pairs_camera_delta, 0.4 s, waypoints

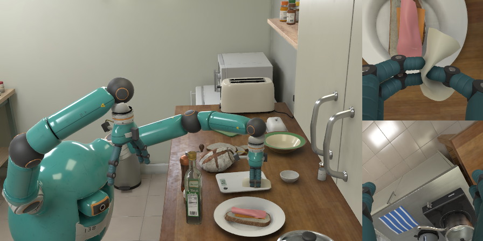R -151 138 1236, 5 93 36, 54 -32 77, 126, tips 0 -75 146, 12 74 147, -12 74 147. L 283 246 1648, 4 94 33, 18 -33 93, 0, tips 0 12 129, 12 -5 130, -12 -5 131. Base. Camera 1867, -4 -93 -36

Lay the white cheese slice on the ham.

R: position x=+0 y=+0 z=+0 | L: position x=-37 y=+31 z=-33 rotation rx=+0.2 ry=+2.5 rz=-2.8 grip=+1 thumb thumb_x=+0 thumb_y=-2 thumb_z=-1 index index_x=+0 index_y=+1 index_z=-1 middle middle_x=+0 middle_y=+2 middle_z=-1
